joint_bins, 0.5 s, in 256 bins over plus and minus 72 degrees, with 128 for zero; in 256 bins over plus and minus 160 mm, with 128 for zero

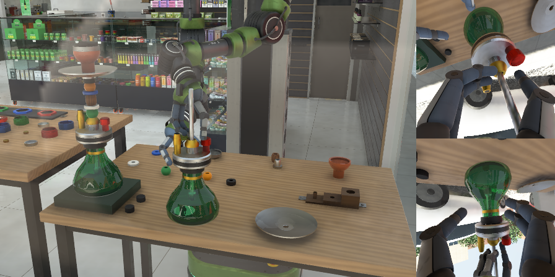R joints -21 -8 74 -80 -35 -16, 547 -94 826, 74 39 -55, -46 89 1, 67, tips 0 -42 145, 12 42 146, -12 42 146. L joints -40 30 55 -54 -88 -61, 616 -61 929, 37 5 -93, 35 92 19, 37, tips 0 62 146, 12 9 131, -12 6 136. Torso joints 757. Base. Camera 1652 321 1277, -91 -28 -31, -29 96 0

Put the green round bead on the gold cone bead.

131 115 145 161 105 93 126 128 126 129 128 128 128 128 129 128 128 99 178 130 122 116 74 128 128 128 128 128 128 128 128 128 128 128 128 128
